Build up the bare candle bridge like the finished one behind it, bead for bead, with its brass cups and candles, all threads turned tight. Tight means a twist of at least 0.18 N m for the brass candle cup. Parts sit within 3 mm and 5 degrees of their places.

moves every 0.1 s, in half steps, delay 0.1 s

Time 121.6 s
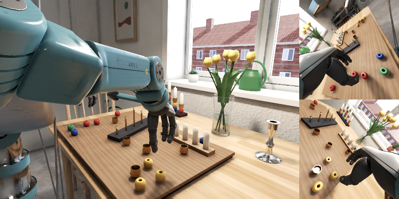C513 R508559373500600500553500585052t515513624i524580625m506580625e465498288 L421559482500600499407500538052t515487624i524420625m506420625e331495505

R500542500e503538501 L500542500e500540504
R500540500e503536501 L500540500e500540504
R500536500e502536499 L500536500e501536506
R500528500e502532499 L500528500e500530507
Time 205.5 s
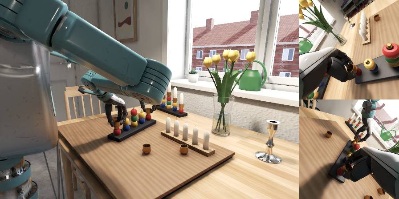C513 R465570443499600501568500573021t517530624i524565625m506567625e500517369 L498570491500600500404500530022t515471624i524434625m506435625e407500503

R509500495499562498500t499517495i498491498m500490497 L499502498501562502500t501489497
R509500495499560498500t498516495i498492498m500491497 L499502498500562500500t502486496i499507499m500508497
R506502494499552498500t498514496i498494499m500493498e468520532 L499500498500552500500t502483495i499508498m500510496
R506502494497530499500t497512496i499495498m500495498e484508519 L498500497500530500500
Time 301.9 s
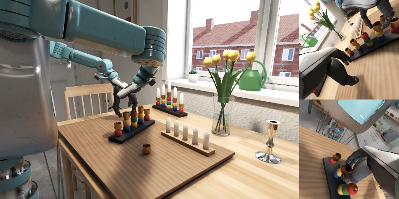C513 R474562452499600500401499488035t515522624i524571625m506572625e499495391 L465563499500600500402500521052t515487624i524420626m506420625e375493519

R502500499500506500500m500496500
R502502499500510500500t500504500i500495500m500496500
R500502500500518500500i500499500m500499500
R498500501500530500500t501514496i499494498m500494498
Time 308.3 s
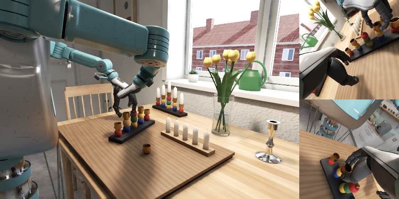C513 R474562452499600500400499496036t515522624i524572626m507572625e500496389 L465563499500600500402500521052t515487624i524420626m506420625e375493519

hold
hold
Rt500501500i500498500m500499500
R500500500500504500500t500505500i500494500m500495500
R500500500500508500500
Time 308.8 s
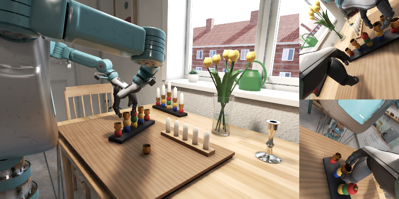C513 R475562452500600499401500488035t515522624i524572626m507572625e499496391 L465563499500600500402500521052t515487624i524420626m506420625e375493519

R500500500500510500500t500505500i500495500m500495500
R500500500500516500500t500501500i500499500m499500500
R500500500500530500500t501510497i499494498m499496498
R500500500499560498500t502520494i498489497m499491497e530492446
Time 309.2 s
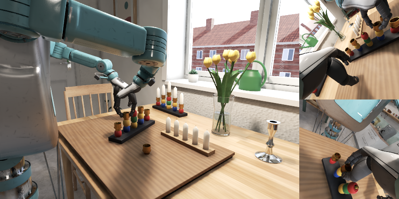C513 R475562452500600499400500496025t515526624i524566626m507567625e500496389 L465563499500600500402500521052t515487624i524420626m506420625e375493519

R500500500500588500500t501514496i499493498m500494498
R499500498502598499500i499492498e539476422
R500500500502596499500t502516495i499491497m500494498e531452443
R500500500501582502500t503518494i498490497m500493497
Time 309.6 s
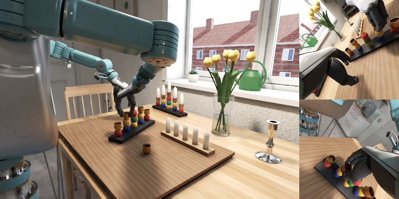C513 R475563452500600499409501542022t514528624i524565625m506565624e507493376 L465563499500600500402500521052t515487624i524420626m506420625e375493519

R500500500501562502500t504520494i498490497m500492497e510446487
R500500500501550502500t504521493i498489497m500491497
R498498501498546501500t504522493e496440517
R497500499498546501500t503518494i498490497m500492497
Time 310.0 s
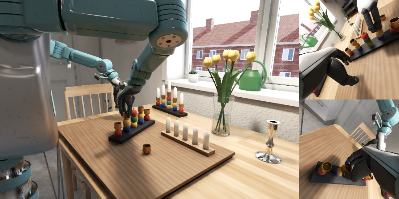C513 R475563451500600500447500585022t514529624i524565625m506565624e510482372 L465563499500600500402500521052t515487624i524420626m506420625e375493519

R497500499498552501500t503512497i499493498m500495498
R497500499499560503500
R498500501500566500500
R498500501500578500500t505514496i498493498m500494498e496564493
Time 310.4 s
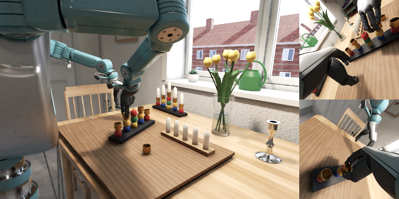C513 R475563451500600500481500598022t513528624i524565625m506565625e510482371 L466563499500600500402500521052t515487624i524420626m506420625e375493519

R498500501500594500500
R499500503500606500500t505513497e476560541
R499500503500610500500
R499500503500610500500t504514496e457550571
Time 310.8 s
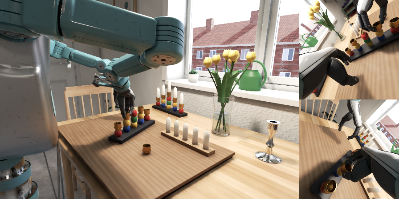C513 R475563451499600500543500590022t514528624i524565625m506565624e508495373 L466563499500600500402500521052t515487624i524420626m506420625e375493519

R498498501500610500500
R498498501500610500500e442546573
R498500501497610499500e441534572
R498500501497582499500e456510558
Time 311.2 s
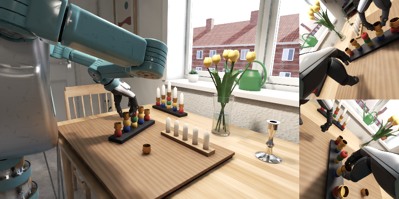C513 R475563451499600501591500542022t514528624i524564625m506565625e498505387 L465563499500600500402500521052t515487624i524420626m506420625e375493519

R498498501497540499500
hold
hold
hold
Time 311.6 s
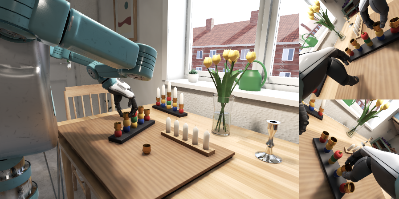C513 R474563451500600501600500497022t514528624i524565625m506565625e492506395 L465563499500600500402500521052t515487624i524420626m506420625e375493519

R501498502500498500500t504510498i499495499m500496498
R501498502500490500500t501503500i500499500m500499500e509482499
R501498502498472501500t500499500i500501500m500501500e522464494
R500500500498452501500t500499500i500501500m500502500
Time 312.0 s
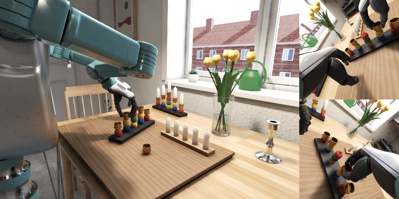C513 R474563452501600501600499503023t514527624i524565626m506566625e493505394 L465563499500600500402500521052t515487624i524420626m506420625e375493519

R502500499498426501500t500498500i500502500m500502500
R501500497498406501500t500498500i500503500m500502500
R501500497498398501500t500496500i500504500m500504500
R502500499498396501500t500497499m500503500
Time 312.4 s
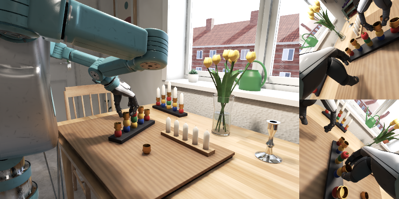C513 R474562452500600501583500556028t514525624i524568625m506568625e501498387 L465563499500600500402500521052t515487624i524420626m506420625e375493519

R502500499498394501500t500498500i500503500e539454429
R501500497500394500500t501499500i500502500m500501500
R501502497501394502500e518434468
R502502499499402503500e505410504
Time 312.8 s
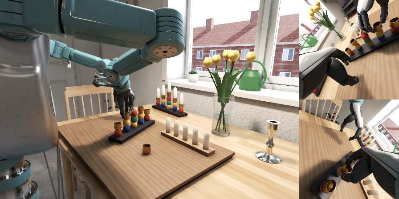C513 R474562452500600500530500595034t514522624i524571625m506571625e509489373 L465563499500600500402500521052t515487624i524420626m506420625e375493519

R504498502501432502500
R505496504501464502500
R503498501500480500500
R501500502500484500500
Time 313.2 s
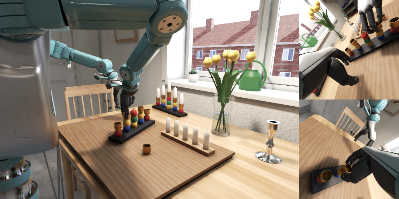C513 R474563451499600500478500598035t515522624i524571625m506571625e509475375 L465563499500600500402500521052t515487624i524420626m506420625e375493519

R498500501498484501500
R500500500500484500500
R499500498500484500500
R499502498500484500500
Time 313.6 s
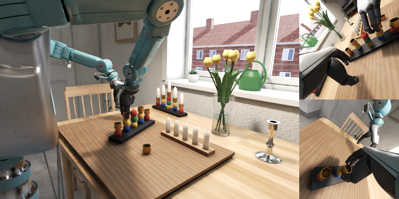C513 R474563451500600500465500594035t515522624i524571625m506571625e506468379 L465563499500600500402500521052t515487624i524420626m506420625e375493519

R500500512502488496500e488488519
R501500509501488497500e516536481
R504500495498484501500e542594432
R504500491498480504500
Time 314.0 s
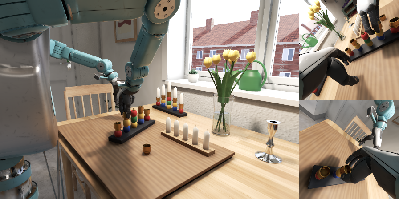C513 R474563453501600500456500590036t515521624i524571625m506571625e505466382 L465563499500600500402500521052t515487624i524420626m506420625e375493519

R504500495498472501500e516570462
R499500503501454497500e505576478
R500502500502442499500e498584489
R501500497500430500500
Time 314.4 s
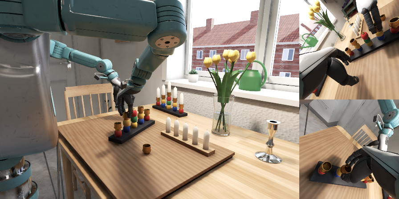C513 R474563452500600499435501576035t515522624i524571625m506571625e510484373 L465563499500600500402500521052t515487624i524420626m506420625e375493519

R500500500500414500500
R498500501500400500500
R498502501500396500500e455516587
R500500500500408500500
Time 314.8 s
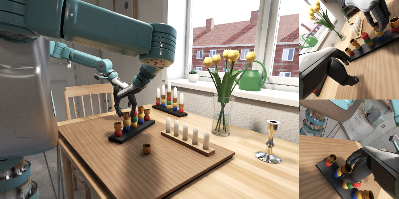C513 R474563452500600499402500522035t515522624i524571625m506571625e505495380 L465563499500600500402500521052t515487624i524420626m506420625e375493519

R500498500500444500500
hold
hold
hold
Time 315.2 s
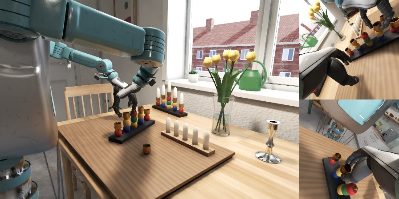C513 R474562452499600500401499488035t515522624i524571625m506571625e499496391 L465563499500600500402500521052t515487624i524420626m506420625e375493519

R500500500501502497500t500501500i500499500
R500500500501504497500t500505500i500495500m500496500
R502500499500508500500
R502500499500510500500t500504500i500495500m500496500
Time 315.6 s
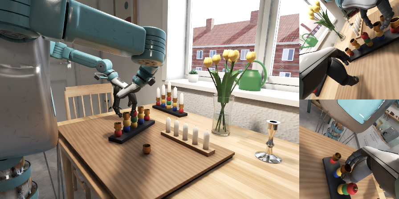C513 R474562452500600500400500490030t515524624i524569626m506569625e499496391 L465563499500600500402500521052t515487624i524420626m506420625e375493519

R500500500500516500500t500504500i500497500m500496500
R498500501500530500500t501509498i500495499m500496499
R500502500500560500500t502521494i499489497m500491497e530492449
R500502500500588500500
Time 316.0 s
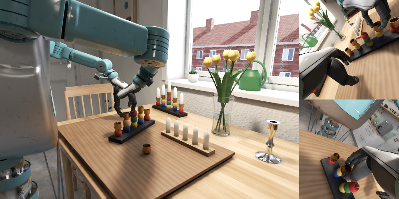C513 R475562452500600500400500508023t515528624i524565625m506565625e501496387 L465563499500600500402500521052t515487624i524420626m506420625e375493519

R500500500500598500500t502521494i498488497m500491497
R500500500500596500500t502521493e530456442
R500500500501582502500t503520494i498489497e521440469
R500500500501562502500t503519494i498490497m500492497
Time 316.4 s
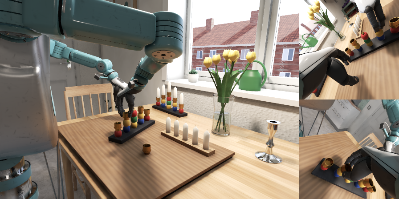C513 R475563451501600499428501569021t514529624i524564626m506565625e509490374 L465563499500600500402500521052t515487624i524420626m506420625e375493519

R501500502501550502500t503514496i498492498m500494498
R499500503500546500500t503511497i498494498m500496498e496444517
R498500501498546501500t502508498i499495498m500497499
R497500499498550501500t502507498i499496498m500498499
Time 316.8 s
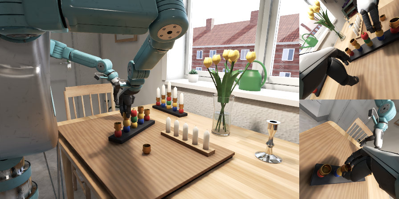C513 R475563451501600500457500590022t515528624i524565626m506565625e510479373 L465563499500600500402500521052t515487624i524420626m506420625e375493519

R497500499499558503500i499496499
R500500500501564502500t503510498i499495499m500496499
R500500500500576500500t504514496i499492498m500494498e496564490
R499500503500592500500t504517495i498491497m500492497
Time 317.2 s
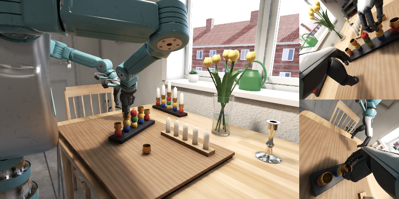C513 R475563451499600500498500600022t514528624i524565625m506566625e510485370 L466563499500600500402500521052t515487624i524420626m506420625e375493519

R499500503500604500500t504515496e476560538
R501500502500610500500i498492498
R499500503500610500500i499492498e458550573
R498498501499610498500
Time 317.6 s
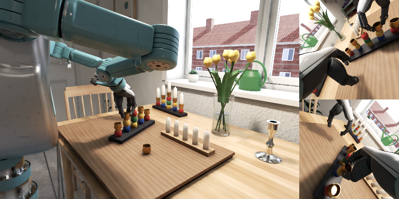C513 R475563451499600500566500575022t515528624i524564625m506565625e506497376 L465563499500600500402500521052t515487624i524420626m506420625e375493519

R501498502499610498500t504515496m500494498
R500500500500610500500t504514496i499493498e438536571
R500500500500588500500t504513497i499494498m500495498e454510559
R498498501497546499500t504512497
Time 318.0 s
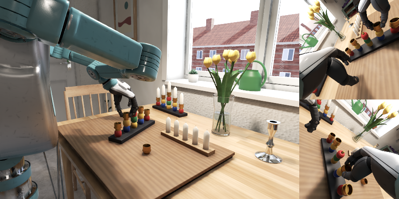C513 R475563451500600501600500508022t515528624i524564625m506565625e495506390 L465563499500600500402500521052t515487624i524420626m506420625e375493519

Rt504511498i499495499
hold
Rm500495499
Rt503508498i499496499m500497499
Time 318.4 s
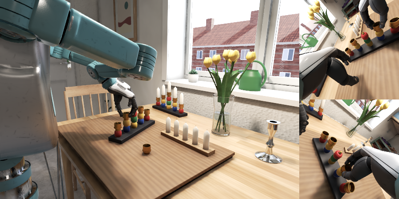C513 R474563451500600501600500497022t515528624i524565626m506565625e492506395 L465563499500600500402500521052t515487624i524420626m506420625e375493519

R501500502498496501500t501502499i500498499m500499499e504492500
R501500502500490500500t500499500i500501500m500501500e509480499
R500500500500472500500t500499500e519468493
R500500500498450501500t500498500i500502500m500502500
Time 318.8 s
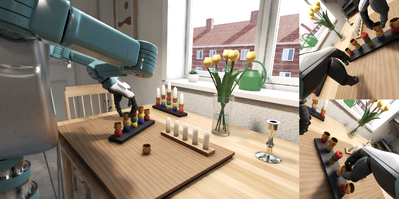C513 R474563452501600501600499503024t515527624i524565625m506566625e493504395 L465563499500600500402500521052t515487624i524420626m506420625e375493519

R502500499497426502500t500498500i500503500m500503500
R502500499498408501500t500495500i500506500m500505500
R501500497500398500500
R499500498500394500500
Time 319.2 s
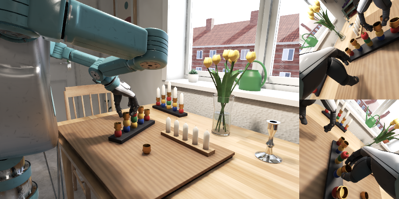C513 R475563452500600500588500548030t515524624i524568626m506569625e501497387 L465563499500600500402500521052t515487624i524420626m506420625e375493519

R499500498498394501500t500499500e538454432
R502500499498396501500
R502500499499396503500e520436464
R502500499501400502500
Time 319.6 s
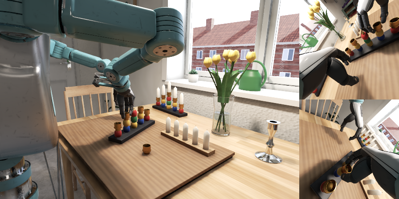C513 R474563451500600499521501598036t515521624i524572626m506572625e509488374 L465563499500600500402500521052t515487624i524420626m506420625e375493519

R504498502501432502500
R502498503501466502500
R501500502501480502500
R503500501500484500500e491466520
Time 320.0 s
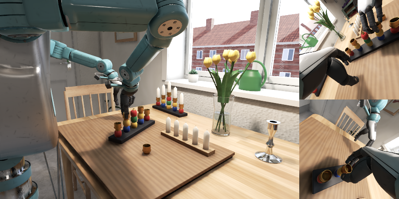C513 R474563451500600500479500598036t515521624i524572626m506572625e509477374 L465563499500600500402500521052t515487624i524420626m506420625e375493519

R500500500500484500500
R498500501500484500500
R494502499498484501500
R497500499498484501500
